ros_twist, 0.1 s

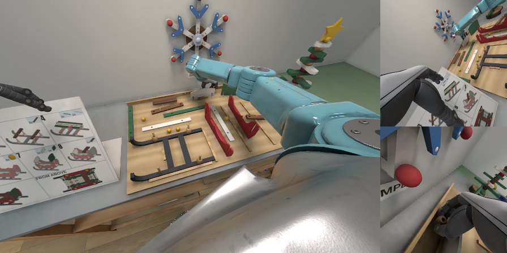R 605 -494 36, 15 -5 -99, -28 -96 0, 17, tips 15 30 124, 24 62 125, 6 63 125. L 479 157 296, 0 -1 -100, -70 71 0, 96, tips 15 12 123, 21 -106 124, 4 -106 125. Base. Head -35 52. Camera 143 -43 502, 51 -35 -79, -57 -82 0

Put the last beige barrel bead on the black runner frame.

right_twist: {linear: {x: 0.000, y: 0.002, z: 0.149}, angular: {x: 0.00, y: 0.00, z: 0.00}}
right_gripper: {position: 0.002}
right_thumb: {thumb_x: 0.000, thumb_y: 0.000, thumb_z: 0.000}
right_index: {index_x: 0.000, index_y: 0.000, index_z: 0.000}
right_middle: {middle_x: 0.000, middle_y: 0.000, middle_z: 0.000}
left_twist: {linear: {x: 0.000, y: 0.000, z: 0.000}, angular: {x: 0.00, y: 0.00, z: 0.00}}
left_gripper: {position: 0.096}
left_thumb: {thumb_x: 0.000, thumb_y: 0.000, thumb_z: 0.000}
left_index: {index_x: 0.000, index_y: 0.000, index_z: 0.000}
left_middle: {middle_x: 0.000, middle_y: 0.000, middle_z: 0.000}
cmd_vel: {linear: {x: 0.000, y: 0.000}, angular: {z: 0.00}}
head: {pan: 0.00, tilt: 0.00}
